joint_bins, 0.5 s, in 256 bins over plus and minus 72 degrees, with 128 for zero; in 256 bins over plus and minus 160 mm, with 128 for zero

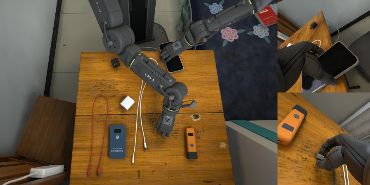R joints 49 -5 -45 47 -5 -75 72, 648 -46 673, 0 0 -100, 86 -52 0, 24, tips 13 21 104, 20 57 105, 5 58 105, -9 34 56, -18 33 50. L joints 76 46 -123 121 63 -24 -5, 308 71 668, -6 -1 -100, -4 100 0, 74, tips 13 5 105, 18 -81 105, 4 -82 105, -10 -82 102, -23 -75 92. Torso joints 611. Base. Camera 769 -193 1551, -33 8 -94, 23 97 0

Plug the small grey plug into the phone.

132 129 128 124 140 129 123 33 128 130 128 128 127 128 128 126 129 129 128 128 128 128 128 128 128 128 128 128 128 128 186 128 128 128 128 128 128 128 128 128 128 128 128 128 128 128 128 128 128 128
